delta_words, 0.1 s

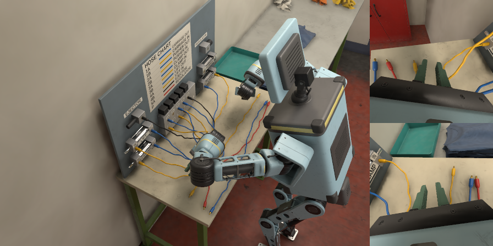R 280 1381 1558, 12 66 74, 98 4 -19, 22. L -55 1376 989, -63 64 -43, -56 0 83, 22. Base. Camera 1489, -4 72 69, 100 6 0

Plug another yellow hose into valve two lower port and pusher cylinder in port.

R right 34 down 16 away 20 cw 9 tipright 1 L right 10 down 20 near 10 ccw 10 B500500500
